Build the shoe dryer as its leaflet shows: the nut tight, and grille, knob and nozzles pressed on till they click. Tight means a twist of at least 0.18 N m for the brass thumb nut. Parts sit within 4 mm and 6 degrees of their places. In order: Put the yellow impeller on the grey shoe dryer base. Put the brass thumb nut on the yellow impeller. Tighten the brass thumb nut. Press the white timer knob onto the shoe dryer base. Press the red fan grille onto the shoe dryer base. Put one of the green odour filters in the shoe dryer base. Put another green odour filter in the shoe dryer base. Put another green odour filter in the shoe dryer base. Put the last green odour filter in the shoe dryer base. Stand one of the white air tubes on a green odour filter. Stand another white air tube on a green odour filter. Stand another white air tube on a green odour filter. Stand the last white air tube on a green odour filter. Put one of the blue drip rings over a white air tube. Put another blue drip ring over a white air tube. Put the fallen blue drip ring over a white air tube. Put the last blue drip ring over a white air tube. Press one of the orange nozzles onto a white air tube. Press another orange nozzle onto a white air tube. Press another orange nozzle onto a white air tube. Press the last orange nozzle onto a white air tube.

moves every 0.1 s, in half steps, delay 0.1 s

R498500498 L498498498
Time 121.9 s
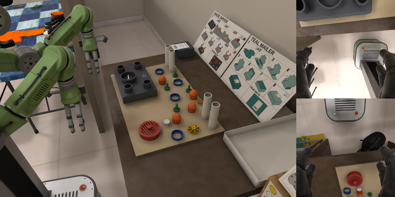C541 R420651404500600500484500599126t518426647i518574647m482574647r482426647e372616350 L418651500500600500516500401126t518574647i518426647m482426647r482574647e363614453

B503499503
B511498510
B523497519
B533496528
B542494535
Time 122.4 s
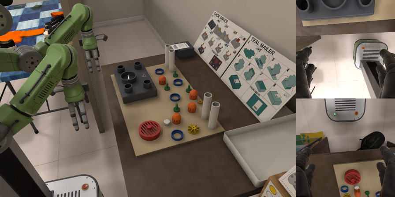C541 R424651407501600500480500598126t518426647i518574647m482574647r482426647e378616351 L418650503501600500520500402126t518574647i518426647m482426647r482574647e366614453

B549493541
R504500500 B554493545
B555493546
B554494545
B550494543
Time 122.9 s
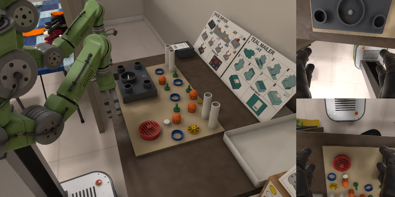C541 R451651423500600500464500593126t518426647i518574647m482574647r482426647e411616360 L429651517500600500536500407126t518574647i518426647m482426647r482574647e383614458

B544494538
B537495531
B527497523
B516498514
hold
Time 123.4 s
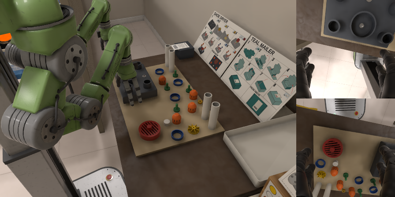C541 R467652438500600500453500588126t518426647i518574647m482574647r482426647e437616371 L434651528500600500547500412126t518574647i518426647m482426647r482574647e396614465

hold
hold
hold
hold
hold
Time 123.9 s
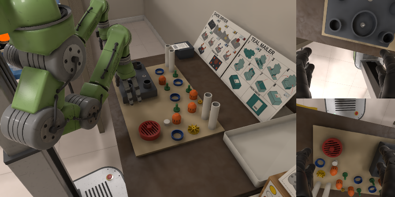C541 R466651438500600500453500588126t518426647i518574647m482574647r482426647e439616372 L433651528500600500547500412126t518574647i518426647m482426647r482574647e397614465

hold
hold
hold
R513498485502504494500t500501500i500499500m500499500r500501500 L513500481500508500500t500499500i500501500m500501500r500499500
R536498470507510486500t500507500i500494500m500494500r500506500 L537504462500518500500t500493500i500507500m500507500r500493500
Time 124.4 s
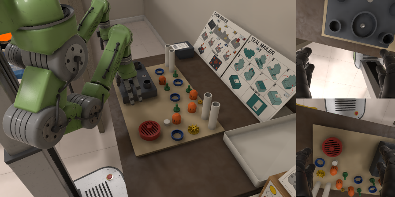C541 R467651438501600500453500588126t518426647i518574647m482574647r482426647e439616372 L434651528500600500547500412126t518574647i518426647m482426647r482574647e397614465

R561496454509516479500t500512500i500488500m500488500r500512500 L558506444500532500500t500488500i500512500m500512500r500488500
R580492439512520473500t500511500i500489500m500489500r500511500 L569506430500542500500t500489500i500511500m500511500r500489500
R589488432512520473500t500508499i500490499m500490499r500510499 L573508425500550500500t500491500i500511500m500511500r500489500
R589484432508520472500t500506500i500489500m500489500r500511500 L573508427500554498500t500494500i500511500m500511500r500489500
R591480434506520472500t500505500i500489500m500489500r500511500 L571508430498558498500t500496500i500511500m500511500r500489500
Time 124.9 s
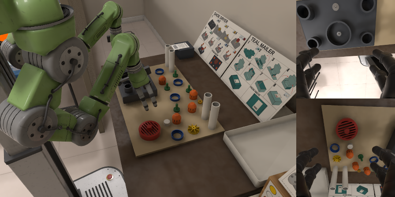C541 R487649424522597509468499595102t518441647i518558647m482558647r482442647e435625364 L451653511499600501512501401101t518559647i518442647m482442647r482558647e398615461

R593474432506518472500t500506500i500488500m500488500r500512500 L569508432498560498500t500495500i500511500m500511500r500489500
R593470434504516474500t500507500i500489500m500489500r500511500e496510506 L566508436498562498500t500493500i500511500m500511500r500489500
R593466434501516478500t500508500i500489500m500489500r500511500e500498504 L564508436498562500500t500492500i500511500m500511500r500489500e532520502
R593460432501514480500t500508500i500495500m500495500r500505500e502492506 L562506436498564500500t500491500i500510500m500510500r500490500e534516502
R595454432501512482500t500509500i500495500m500495500r500505500 L564506438498566498500t500491500i500505500m500505500r500495500e534502498
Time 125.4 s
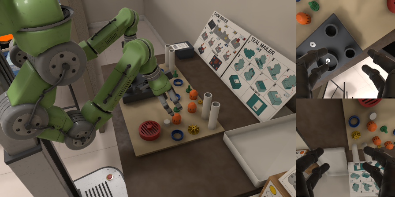C541 R513641406544590508483500599074t518451647i518541647m482541647r482459647e433628364 L470656493499600500455500411074t518549647i518459647m482459647r482541647e404619461

R593448434501510484500t500509500 L562506438498564498500t500491500i500504500m500504500r500496500e534494496
R593444434501508486500t500501500i500492499m500492499r500508499 L562508438500566498500t500492500e536494494
R593442434501508488500t500514498i500475495m500475495r500525495e581500521 L560508440500566498500t500498500i500509499m500509499r500491499e539488493
R590438436501506490500t500503500i500497500m500497500r500503500e591494514 L560506440498566498500t500487497i500524494m500524494r500476494e543490493
R496494500500500498500i500508501m500508501r500492501 L496498498500502500500t500496499i500504499m500504499r500496499
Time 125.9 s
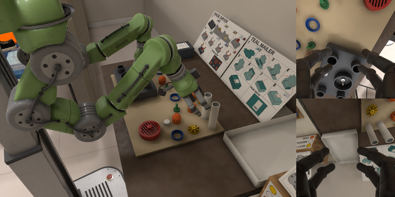C541 R533632392552585506489499599044t518465646i518525645m482525645r482475645e442625369 L484658481499600501420500441054t518538647i518468646m482468646r482532646e413618460

R496496500t500495501 Lt500486497i500511497m500511497r500489497
R498498500500500500500 Lt500481495i500518494m500518494r500482494
Rt500499500 Lt500478493i500527489m500527489r500473489
Li500519492m500519492r500481492
Lt500516506i500478508m500478508r500522508
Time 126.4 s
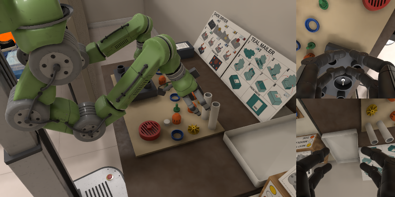C541 R533631392552585506489499599060t518462647i518538647m482538647r482462647e442625369 L483658480499600501419500442000t518511640i518497637m482494638r482506638e413618460

Lt500525507i500467510m500471508r500529508
Lt500522505i500470507m500472506r500528506
hold
Lt500503500
hold
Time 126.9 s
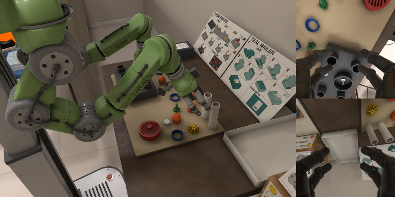C541 R533631392552585506489499599060t518462647i518538647m482538647r482462647e442625369 L483658480499600501419500441054t518536647i518466646m482465646r482535646e413618460

hold
R507492478500504500500 L513500485500508498500
R515484457500508498500 L530502468500516498500e522494495
R522480443500510498500 L549504451500530500500
R526478436498512498500 L562506440500544500500
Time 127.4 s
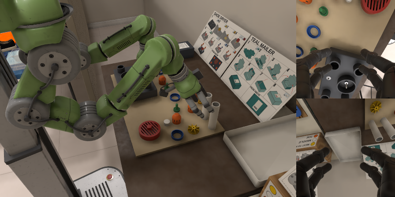C541 R535629386553585504493499600060t518462647i518538647m482538647r482462647e443624369 L488658476499600501414500449056t518536647i518464646m482464646r482536646e415618460

R528476434498512498500 L566508434498554498500
R527474432500512498500e516496499 L564506436498560498500e553492483
R524474433500512498500 L560506438500562498500
R524472433498514498500 L560504440500564498500
R526472434498514496500 L558504442498564498500
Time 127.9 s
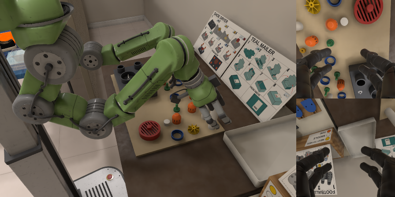C541 R543622368555584498504499600060t518462647i518538647m482538647r482462647e450621367 L506661459499600501400499500056t518536647i518464646m482464646r482536646e430616456

R526474434498512496500 L558506442498564498500
R526476434498512498500 L560506442498564498500
R524474435498514498500 L560506442498564498500
R520476445498512498500 L562506440498560498500
R515482459498508498500e514492493 L562508440498558498500e560482472
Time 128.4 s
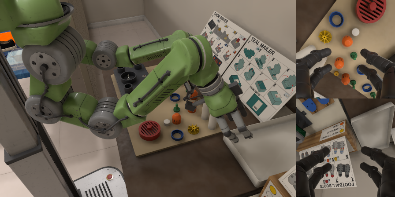C541 R551616349555583491516500599060t518462647i518538647m482538647r482462647e460617364 L524663442499600500418499557056t518536647i518464646m482464646r482536646e446613450

R505490478 L560516442498554496500
R498494496 L554524445498546496500
L539526462498532498500
R496498502 L519528481498520498500
L507516492
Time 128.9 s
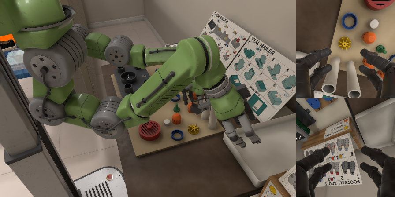C541 R553614345556582489518500598060t518462647i518538647m482538647r482462647e462615362 L538669429498600500447499585056t518536647i518464646m482464646r482536646e462604442

L498504500500502496500
hold
L496500502
hold
hold
hold
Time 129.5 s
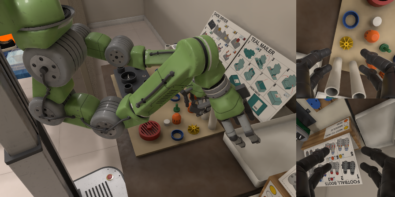C541 R553614345556582489518500598060t518462647i518538647m482538647r482462647e462615362 L539671428500600500449500586056t518536647i518464646m482464646r482536646e462604441

R496496502 L496496502
L494496502
hold
R496498502
R496498502
hold
R496502500 L496502502
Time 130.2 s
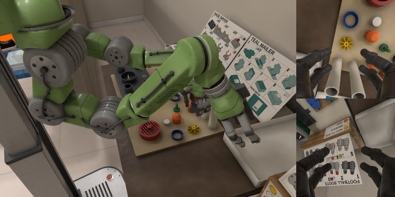C541 R553614345556582489518500598060t518462647i518538647m482538647r482462647e462615362 L538671428500600500449500586056t518536647i518464646m482464646r482536646e462605442

R496512500e502516500 L496512502e504508500
R496528502e504532500 L496528502e504526500
R498542502e504544500 L498542502e504540500
R498552502e500550500 L498552500e504546500
R498554500e498552500 L498554500e502546500
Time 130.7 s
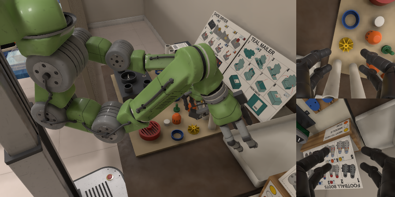C541 R553620345556582489518500598060t518462647i518538647m482538647r482462647e462621362 L538677429500600500449500586056t518536647i518464646m482464646r482536646e462610442

R498548500e500548500 L496546500e502544500
R496540502e502544500 L496540502e502540500
R496538502e502542500 L496540502e502540500
R496538502e502542500 L496538502e502540500
R498534502e504538500 L498534500e502538500
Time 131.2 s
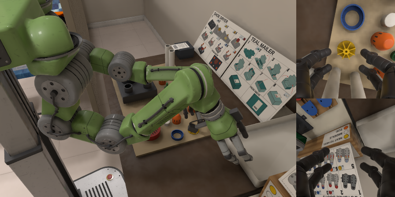C541 R553634345556582489518500598060t518462647i518538647m482538647r482462647e462634362 L538690429500600500449500586056t518536647i518464646m482464646r482536646e462623442

R498524500e506532498 L498524500e502534500
R496510500 Le502518500
hold
hold
hold
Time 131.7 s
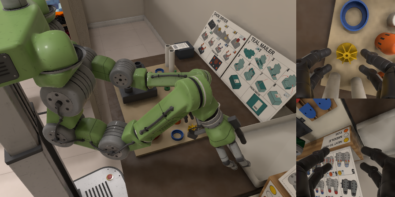C541 R553639345556582489518500598060t518462647i518538647m482538647r482462647e462640362 L539696428500600500449500586056t518536647i518464646m482464646r482536646e462630442

hold
L498518504t500497500i500502501m500502501r500498501
L498534506t500492500i500508501m500508501r500492501
L498536506t500488500i500512500m500512500r500488500
L498528502t500488500i500512500m500512500r500488500
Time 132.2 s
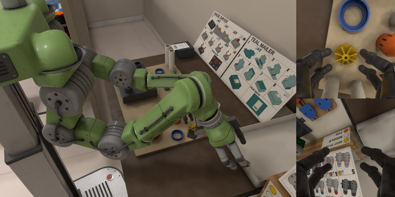C541 R553640345556582489518500598060t518462647i518538647m482538647r482462647e462640362 L538700429500600500449500586050t518533647i518467647m482466647r482534647e462630442

L496514500t500488500i500513500m500513500r500487500
Lt500490500i500512500m500512500r500488500
Lt500496499i500506498m500506498r500493498
Lt500494497i500509496m500509496r500491496
Li500506497m500506497
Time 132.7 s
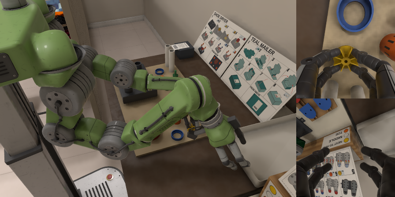C541 R553639345556582489518500598060t518462647i518538647m482538647r482462647e462640362 L538704429500600500449500586017t518516647i518483647m482483647r482517647e463631442

Lt500494498i500507498m500506498r500493498
L498494502t500495499
L496472502500502500500
L491446507500504500500
L472424528500508500500i500508497m500507498
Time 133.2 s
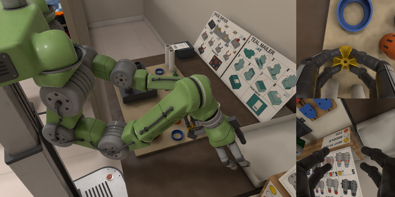C541 R553640345556582489518500598060t518462647i518538647m482538647r482462647e462640362 L539701429500600500450500586015t518515646i518484646m482484645r482516646e462631442

L451414551500510500500t500494498i500509497m500508498r500492498
L431428574500514500500i500511496m500509497r500491497
L420450589500516502500t500493497m500510497r500490496
R498498502 L414470595500518504500
L413482597500518504500
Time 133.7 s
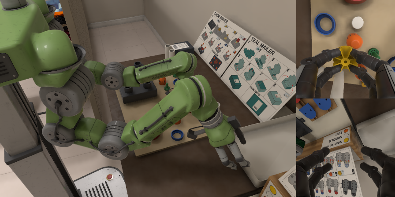C541 R553639345556582489518500598060t518462647i518538647m482538647r482462647e462640362 L525683444502600500459501591014t518514646i518484646m482485645r482515646e449638450

L413488599500520504500
L413490597500522504500
L412490596500520502500
L411490598500520502500
L411490598500522504500
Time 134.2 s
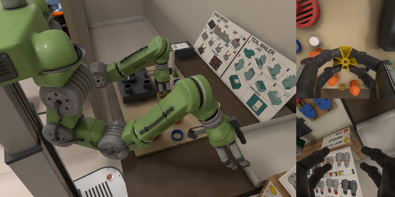C541 R553640345556582489518500598060t518462647i518538647m482538647r482462647e462640362 L501679470502600499477502597014t518514646i518484646m482484646r482515646e429643460

L413490597500522504500
L413490597500520502500
L412490596500520502500
L409490598500518502500
L409494598500516502500
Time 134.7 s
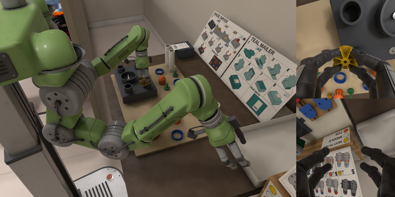C541 R553639345556582489518500598060t518462647i518538647m482538647r482462647e462640362 L478676496501600497496503600014t518514646i518484646m482484646r482515646e413641465

L414502595502514502500
L420508587502512502500
L442518562502510502500
L463524538
L483518517t500494498i500509497m500508498r500493498
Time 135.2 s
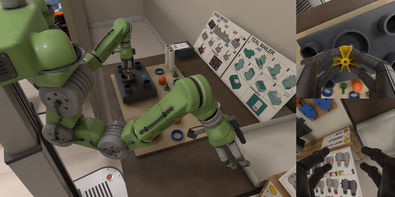C541 R553639346556582489518500598060t518462647i518538647m482538647r482462647e462640362 L457677519500600497509503600014t518514646i518484646m482484646r482515646e406641470

Lt500496498i500507498m500505498r500495498
hold
hold
hold
hold
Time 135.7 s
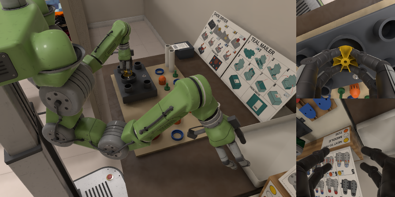C541 R553639345556582489518501598060t518462647i518538647m482538647r482462647e462640362 L455680521500600498509502600015t518515645i518484646m482484646r482516646e406643470

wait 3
Re500502500 L500502500498502500500e502488502
L502506500496502500500
L502514500498500500500
L500524500
L498518500
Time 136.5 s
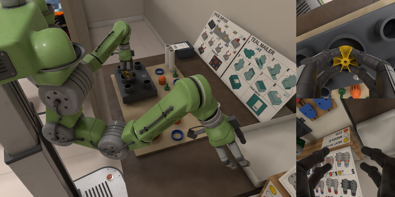C541 R553639345556582489518501598060t518462647i518538647m482538647r482462647e462641362 L456681521499600496510504599015t518515645i518484646m482484646r482516646e406643470

hold
hold
L498510500
L498522500
L498520500
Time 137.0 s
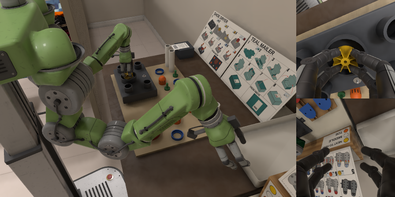C541 R553639345556582489518501598060t518462647i518538647m482538647r482462647e462640362 L456685521499600496510504599015t518515645i518484646m482484646r482516646e406645470

L498514498
hold
L498504498
L498504500t500494498i500509497m500508498r500493498
Lt500493497i500510496m500509497r500492497
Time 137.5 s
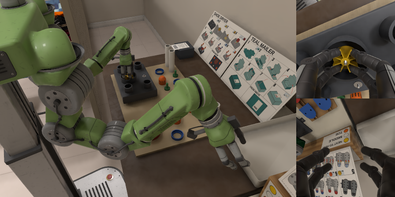C541 R553639345556582489518500598060t518462647i518538647m482538647r482462647e462640362 L456688521500600497510503599014t518515645i518484646m482484646r482515645e406648470

Lt500494498i500508497m500507498r500493498
Lt500498499i500503499m500502499r500498499
Lt500501500i500499500m500499500r500501500
Lt500502500i500499500m500499500r500502500
Lt500502500i500498500m500498500r500503500
Lt500503500i500497500m500497500r500504500
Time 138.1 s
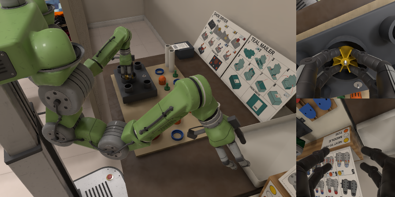C541 R553639345556582489518501598060t518462647i518538647m482538647r482462647e463641362 L456688521500600497510503599017t518516645i518483646m482483646r482515645e405648470

Lt500504500i500496500m500496500r500506500
Lt500504500i500495500m500496500r500507501
Lm500496500r500508501
Li500495501
L498500500i500495501r500509501
L498486500t500502501m500496501r500509502
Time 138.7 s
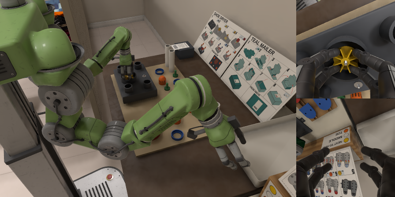C541 R553639345556582489518500598060t518462647i518538647m482538647r482462647e463640362 L456688521500600497510503599023t518520645i518481645m482480645r482516644e405648470

L498476500r500509502
Re500502500 L498480500i500497501r500506502e502476502
Lr500503501
Lm500499500
Li500500501m500501500r500499500
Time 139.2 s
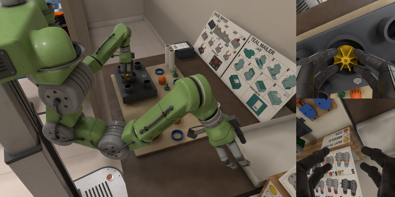C541 R553639345556582489518501598060t518462647i518538647m482538647r482462647e463641362 L456684521499600496510504599028t518521646i518477646m482477646r482525647e406644470

Lt500499500i500502500
L498506500m500502500r500498500
L498512500i500502499r500497499
L498512500r500497499
L498508500r500496499
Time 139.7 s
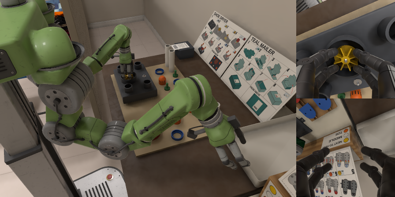C541 R553639345556582489518501598060t518462647i518538647m482538647r482462647e463641362 L456686521499600496510504599026t518520646i518478646m482479646r482524646e405645470

L498504498
Lr500497500
hold
L498500500
Lt500502500i500497501m500498500r500502500
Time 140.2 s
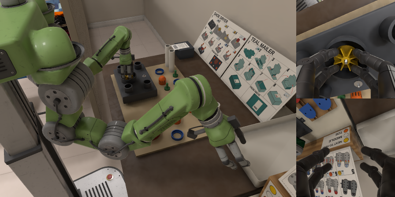C541 R553639345556582489518501598060t518462647i518538647m482538647r482462647e463641362 L456687521499600496510504599025t518520646i518479646m482479646r482519646e405646470

Lt500505500i500494501m500494500r500506500e500484500
Lt500506501i500493501m500493501r500508501
Lt500507501i500493501m500492501r500508501e500486500
Li500493501r500508501
L498496500t500504500m500494501r500508501
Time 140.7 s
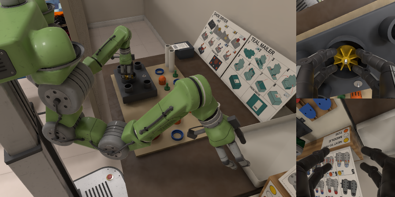C541 R553639345556582489518501598060t518462647i518538647m482538647r482462647e463641362 L456687521499600496510504599035t519527647i518476646m482475646r482523646e405644469

L498492500r500509501
L498486500i500494501r500508502
L498482500t500498499i500503499m500503499r500498500
L498486500t500493499i500511498m500511498r500489498
Lt500490498i500517496m500516496r500482496
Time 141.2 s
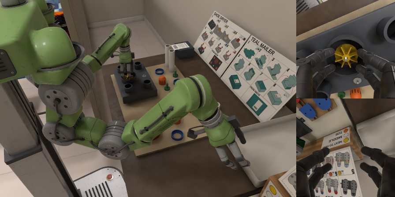C541 R553639345556582489518501598060t518462647i518538647m482538647r482462647e463641362 L456684521499600496510504599039t519528646i518473646m482473646r482528647e405642470

hold
Lt500504502i500493502m500493502r500507502
Lt500507502i500488503m500489503
hold
L500494498t500502500
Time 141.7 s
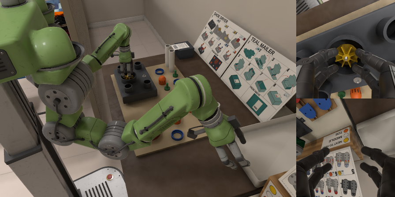C541 R553639345556582489518501598060t518462647i518538647m482538647r482462647e463641362 L456684521499600496510504599033t519526647i518476646m482476646r482524646e405642470

L504476496t500503500i500496500m500496500r500504500
L515458491500502498500
L550454477500504496500
L585460461500504494500e543480511
L605474451499506492500
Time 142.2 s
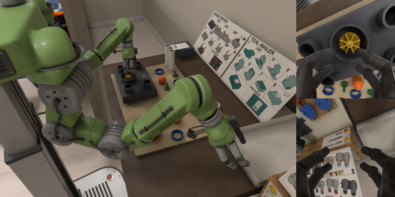C541 R552639345556582489518501598060t518462647i518538647m482538647r482462647e463641362 L464675518501600497512503599042t519529647i518471647m482471646r482529647e408637470

L612490447499508492500
L612500449501508490500
L612504449499508488500
L612504447499510486500
L612504447499510486500
